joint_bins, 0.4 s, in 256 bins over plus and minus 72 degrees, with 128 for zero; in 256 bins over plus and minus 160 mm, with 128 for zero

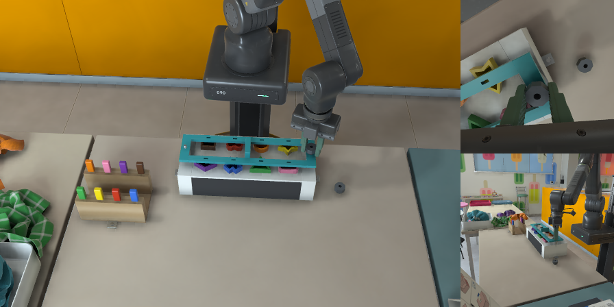R joints -36 37 99 0 43 54, 451 200 121, 0 0 -100, 31 95 0, 26. Torso joints 488. Base. Camera 1396 104 1125, -67 -8 -74, -12 99 0

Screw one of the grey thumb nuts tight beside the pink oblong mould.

128 128 128 128 127 214 48 128 128 128 128
